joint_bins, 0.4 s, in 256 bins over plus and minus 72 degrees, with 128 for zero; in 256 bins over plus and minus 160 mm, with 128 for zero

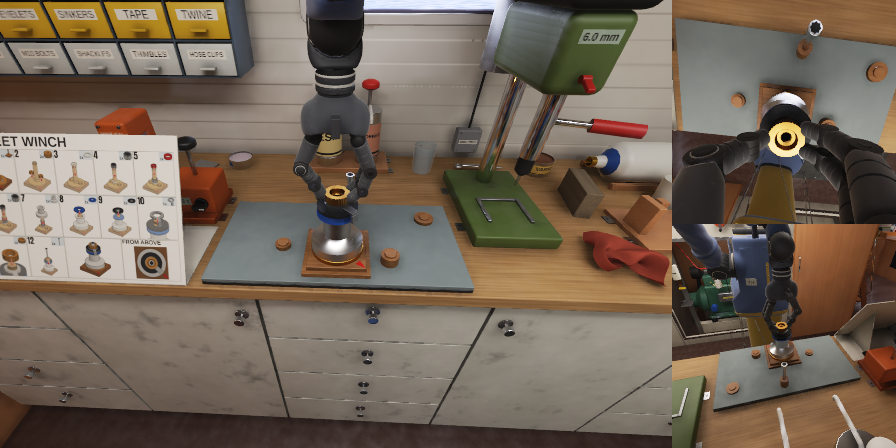R joints 141 10 -119 112 -54 39 -87, 618 81 189, 0 0 -100, 15 -99 0, 36, tips 0 -29 176, 15 30 178, -15 30 178. Torso joints 550. Camera 139 10 500, 77 11 -63, 14 -99 0

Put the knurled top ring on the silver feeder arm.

122 130 136 127 118 126 200 36 128 128 128 128 128 128 128 128 128 128
